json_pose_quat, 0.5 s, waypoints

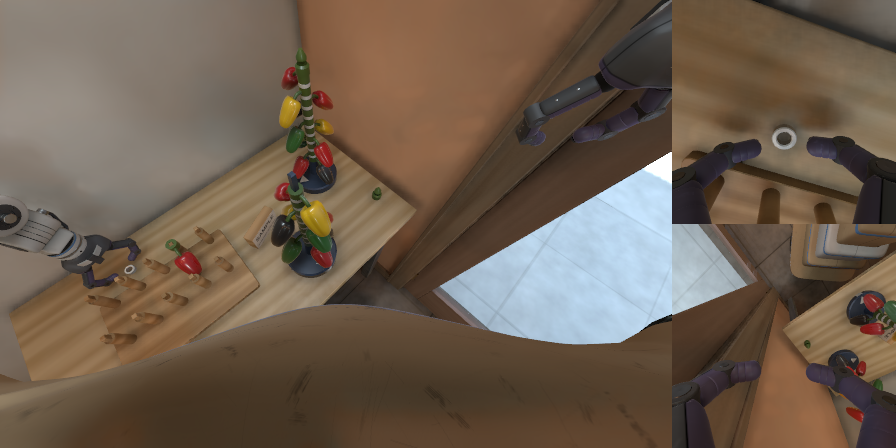R 287 -279 1218, 15 0 -99, -4 100 0, 39, tips 0 -28 130, 0 27 131. L 299 552 799, 0 0 -100, 87 -50 0, 40, tips 0 28 130, 0 -28 131. Base. Camera 79 -2 1437, 45 -3 -89, -6 -100 0
{"right": {"position": [0.287, -0.279, 1.218], "rotation": [0.077, -0.018, 0.997, 0.001], "gripper": 0.039, "thumb": [0.000, -0.028, 0.130], "index": [0.000, 0.027, 0.131]}, "left": {"position": [0.299, 0.552, 0.799], "rotation": [0.001, 0.865, 0.501, -0.003], "gripper": 0.040, "thumb": [0.000, 0.028, 0.130], "index": [0.000, -0.028, 0.131]}, "base": [0.000, 0.000, 0.000]}

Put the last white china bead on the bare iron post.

{"right": {"position": [0.286, -0.279, 1.218], "index": [0.000, 0.028, 0.131]}, "left": {"position": [0.298, 0.550, 0.781], "rotation": [0.001, 0.866, 0.501, -0.001], "gripper": 0.039}}
